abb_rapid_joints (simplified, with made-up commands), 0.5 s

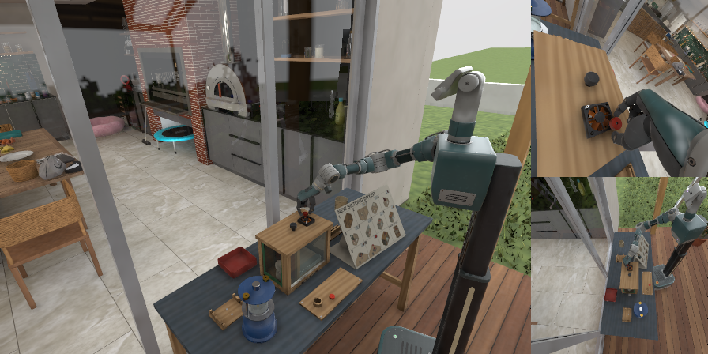R joints 58 23 -69 91 37 -67 39, 604 40 1026, 2 -1 -100, 91 42 1, 15, tips 10 26 125, 22 67 126, 6 45 69, -10 42 62, -22 40 56. Torso joints 859. Base. Camera 178 1203 1803, 43 -79 -43, -89 -46 -5
MoveAbsJ [57.8,23.2,-68.8,90.6,36.9,-66.5,38.6], v10, fine, tool0;
g_MoveTo 15.0;
Set_thumb [9.7,26.0,124.6];
Set_index [22.2,66.9,125.8];
Set_middle [6.2,45.1,68.9];
Set_ring [-9.8,41.8,61.9];
Set_little [-21.8,40.2,56.4];
Set_torso [858.6];
Set_base [0.0,0.0,0.0];

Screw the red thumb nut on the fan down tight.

g_MoveTo 0.0;
Set_thumb [9.2,43.5,123.1];
Set_index [24.4,49.9,123.1];
Set_middle [6.2,45.1,68.1];
Set_little [-21.5,40.2,56.6];
Set_base [0.1,0.1,0.0];
